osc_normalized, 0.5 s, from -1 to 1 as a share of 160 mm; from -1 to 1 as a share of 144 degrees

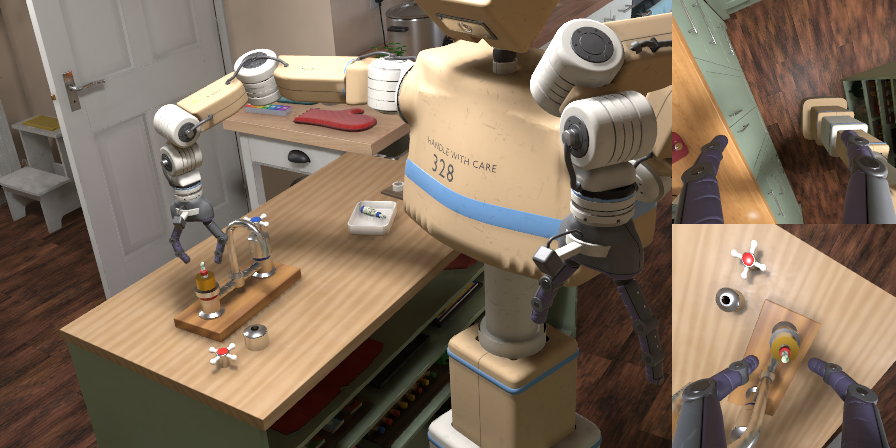R 352 -573 173, 0 0 -100, 66 -75 0, 56, tips 0 -37 146, 0 36 146. L 366 455 483, 2 0 -100, 0 -100 0, 126, tips 0 75 146, 0 -74 147. Base. Camera 971 906 1015, -49 -74 -45, -80 59 -10

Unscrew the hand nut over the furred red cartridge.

[0.001, -0.001, -0.300, 0.000, 0.000, 0.000, 0.10, 0.000, -0.004, 0.000, 0.000, 0.000, 0.000, 0.000, 0.000, 0.000, 0.000, 0.000, 0.000, -1.00, 0.000, 0.000, 0.000, 0.000, 0.000, 0.000, 0.000, 0.000, 0.000]
